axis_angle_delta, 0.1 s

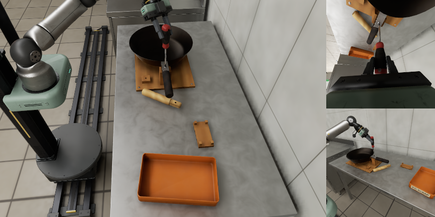R 619 -44 272, 31 -58 -75, 87 49 -2, 33. Base. Camera 519 -884 801, 7 65 -76, 99 -10 0

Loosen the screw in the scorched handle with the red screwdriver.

position: 0.0 0.0 -0.4; rotation: 0.00 -0.01 1.00 5.9; gripper: 2.3
base: 0.0 0.0 0.0
